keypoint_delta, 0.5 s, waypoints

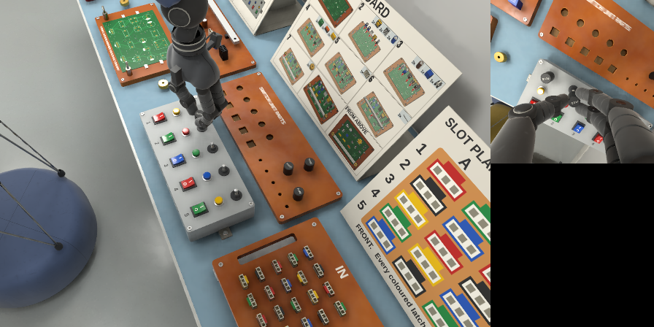R -96 675 589, 0 100 0, 78 1 -62, 10, tips 0 -17 176, 15 15 178, -15 16 178. Base. Camera 779, 1 83 56, 100 -1 0

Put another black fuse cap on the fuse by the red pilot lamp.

R504517503507500494492500507t500508497i500495498m500493498 B500500500
